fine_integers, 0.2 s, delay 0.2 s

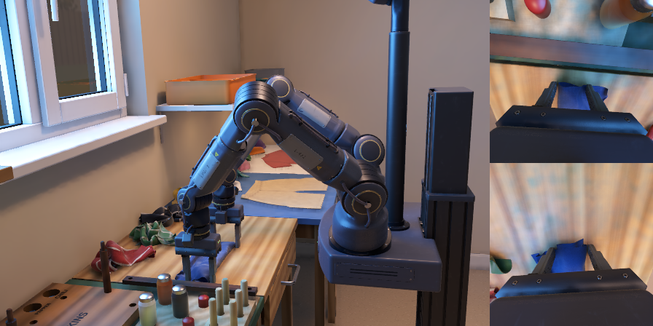R 467 18 773, 0 0 -100, -100 0 0, 65. L 465 260 773, 0 -1 -100, 100 0 0, 57. Base. Camera 41 1355 1353, 25 -94 -23, -97 -25 -4
46682,1787,77312,-22210,22191,-7,6480,46517,25987,77337,22116,22203,-87,5744,0,0,0

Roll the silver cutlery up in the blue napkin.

46662,1728,77165,-22222,22203,19,5901,46517,26013,77133,22120,22209,-81,5741,4,-5,-2
